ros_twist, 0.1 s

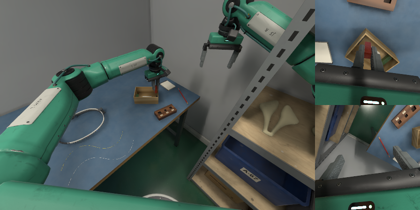R 663 -196 327, 0 0 -100, 0 100 0, 110. L 719 79 131, -1 0 -100, -60 80 0, 14. Camera 137 8 596, 68 7 -73, 10 -99 0

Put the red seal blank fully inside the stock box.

right_twist: {linear: {x: 0.000, y: 0.000, z: 0.000}, angular: {x: 0.00, y: 0.00, z: 0.00}}
right_gripper: {position: 0.110}
left_twist: {linear: {x: 0.097, y: 0.166, z: -0.009}, angular: {x: 0.00, y: 0.00, z: 0.00}}
left_gripper: {position: 0.001}
